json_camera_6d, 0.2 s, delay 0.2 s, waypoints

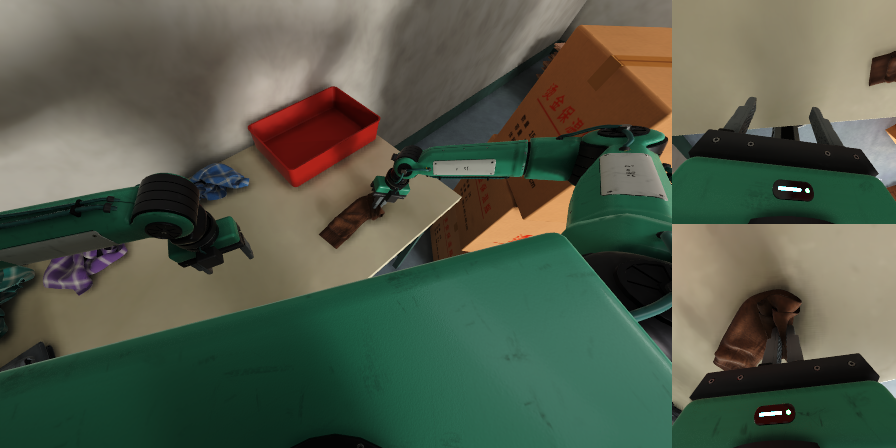R 146 -67 801, -27 50 82, 96 6 28, 8. L -235 80 500, 0 50 86, 92 -34 20, 79. Base. Head -14 60. Camera 684, 0 -50 -87
{"right": {"position": [0.146, -0.067, 0.801], "rotation": [-0.086, -0.866, 0.493, 0.958, 0.064, 0.278], "gripper": 0.008}, "left": {"position": [-0.235, 0.080, 0.500], "rotation": [-0.391, -0.795, 0.464, 0.920, -0.339, 0.196], "gripper": 0.079}, "base": [0.000, 0.000, 0.000], "head": [-0.249, 1.049]}

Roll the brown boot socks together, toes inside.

{"right": {"position": [0.132, -0.075, 0.784], "rotation": [-0.189, -0.853, 0.487, 0.982, -0.163, 0.095], "gripper": 0.005}, "left": {"position": [-0.236, 0.080, 0.501], "rotation": [-0.391, -0.795, 0.464, 0.920, -0.339, 0.195], "gripper": 0.079}, "base": [0.000, 0.000, 0.000], "head": [-0.248, 1.049]}
